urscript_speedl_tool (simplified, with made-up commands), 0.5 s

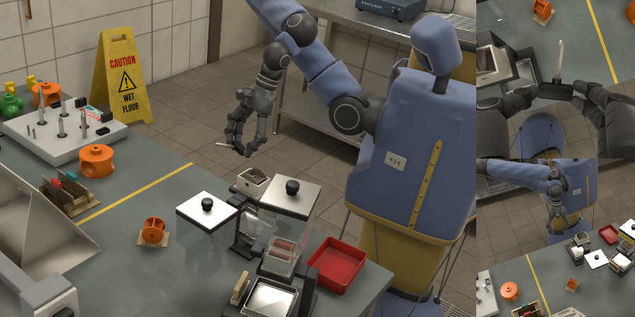R 72 777 1313, -28 94 -19, -50 2 87, 54, tips 0 -39 176, 15 38 178, -15 37 178. Base. Camera 975, 4 53 85, 100 -8 0

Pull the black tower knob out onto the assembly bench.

speedl(in_tool([0.013, 0.026, 0.213, -0.11, -0.33, 0.52]), a=5)
rq_move(190)
set_thumb([0.000, 0.000, 0.000])
set_index([0.000, 0.000, 0.000])
set_middle([0.000, 0.000, 0.000])
set_base([0.000, 0.000, 0.000])
